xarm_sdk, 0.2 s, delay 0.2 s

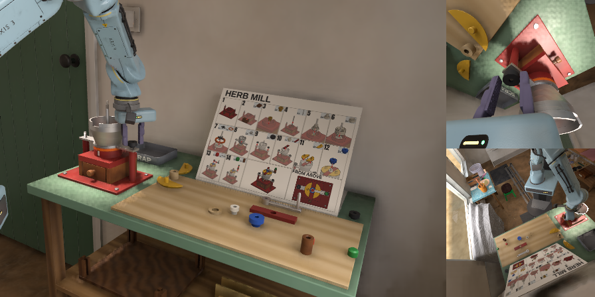R 449 360 129, 1 -1 -100, -96 -28 0, 33. Base. Camera 409 -626 429, 29 91 -30, 96 -28 7
arm.set_servo_cartesian([449.0, 360.4, 128.9, -179.8, -0.4, -73.7])
arm.set_gripper_position(393)
base.move(0.0, 0.0, 0.0)

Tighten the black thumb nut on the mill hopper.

arm.set_servo_cartesian([457.1, 349.1, 126.1, -180.1, -0.5, -24.3])
base.move(-0.1, -0.2, 0.0)
